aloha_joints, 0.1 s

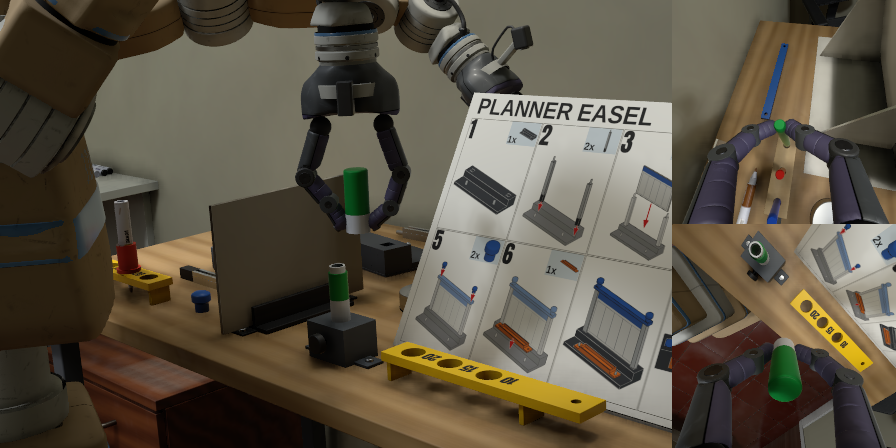R joints 147 16 -126 117 -51 37 -144, 345 -169 180, 0 0 -100, 88 -47 0, 15, tips 0 -16 145, 0 16 146. L joints 107 -6 -123 34 -24 37 -163, 650 -23 180, 38 -59 -71, -84 -54 0, 4, tips 0 7 145, 0 -14 146. Torso joints 374. Base. Camera -19 -1131 416, 32 92 -23, 93 -35 -7
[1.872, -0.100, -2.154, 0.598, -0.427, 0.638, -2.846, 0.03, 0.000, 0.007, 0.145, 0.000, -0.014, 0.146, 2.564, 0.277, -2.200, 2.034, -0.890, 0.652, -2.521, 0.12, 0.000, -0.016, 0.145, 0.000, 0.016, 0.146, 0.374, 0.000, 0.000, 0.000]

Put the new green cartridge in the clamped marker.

[1.957, -0.091, -2.174, 0.571, -0.441, 0.763, -2.840, 0.00, 0.000, -0.025, 0.121, 0.000, 0.035, 0.107, 2.564, 0.277, -2.200, 2.034, -0.890, 0.653, -2.521, 0.01, 0.000, 0.018, 0.125, 0.000, -0.032, 0.108, 0.374, 0.000, 0.000, 0.000]
